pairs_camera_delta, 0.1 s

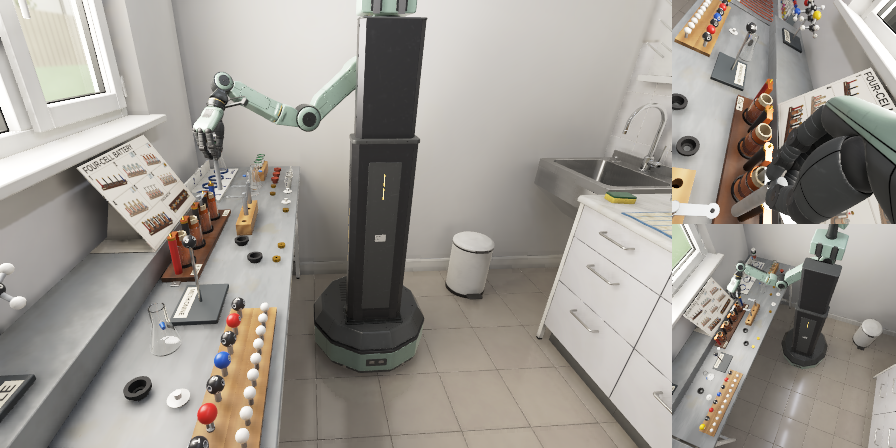R -441 -254 1293, 0 90 43, -32 41 -85, 5, tips 20 42 148, 31 65 150, 8 67 150, -13 51 67. Base. Camera 627, 1 -90 -44

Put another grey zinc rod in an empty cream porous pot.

position x=-25 y=-8 z=+11 rotation rx=-0.1 ry=+13.0 rz=+7.0 grip=-5 thumb thumb_x=+0 thumb_y=+14 thumb_z=-5 index index_x=-2 index_y=-6 index_z=-2 middle middle_x=-1 middle_y=-8 middle_z=-4 ring ring_x=+0 ring_y=-1 ring_z=+0 | base forward=+0 left=+0 turn_left=+0.0
